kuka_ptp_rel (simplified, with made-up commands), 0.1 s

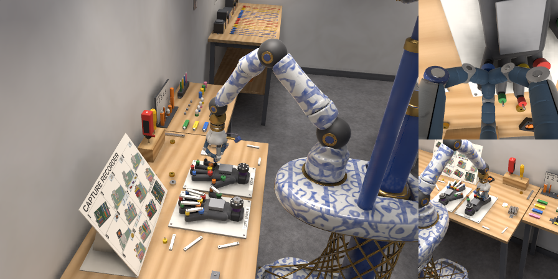R joints 18 41 -2 108 2 32 -74, 481 -155 74, 0 0 -100, 62 79 0, 0, tips 0 -7 131, 6 4 132, -7 4 132. Torso joints 591. Base. Camera 289 1164 1013, 14 -83 -54, -98 -18 3

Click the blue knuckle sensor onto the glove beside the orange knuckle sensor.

PTP_REL {A1 -0.06, A2 0.44, A3 0.02, A4 -0.05, A5 0.00, A6 -0.39, A7 0.08}
GRIP(2.7)
